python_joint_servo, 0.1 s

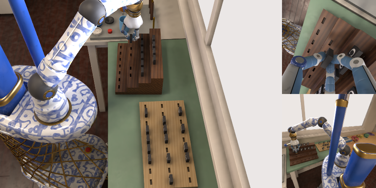R joints -56 44 23 76 -13 66 60, 232 513 149, -8 -4 -100, 94 33 -8, 7, tips 0 -15 147, 6 7 143, -7 7 143. Torso joints 519. Base. Camera 638 -535 1218, -19 55 -81, 94 33 1
arm.servo_j([-0.979, 0.776, 0.398, 1.327, -0.234, 1.147, 1.043])
arm.gripper.move(0.007)
arm.move_thumb(0.000, -0.015, 0.147)
arm.move_index(0.006, 0.007, 0.143)
arm.move_middle(-0.007, 0.007, 0.143)
torso.move(0.519)
base.move(0.000, 0.000, 0.000)

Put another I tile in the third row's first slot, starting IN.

arm.servo_j([-0.992, 0.824, 0.387, 1.343, -0.243, 1.077, 1.053])
arm.gripper.move(0.000)
arm.move_thumb(0.000, -0.002, 0.141)
arm.move_index(0.000, 0.000, 0.138)
arm.move_middle(-0.001, 0.000, 0.139)
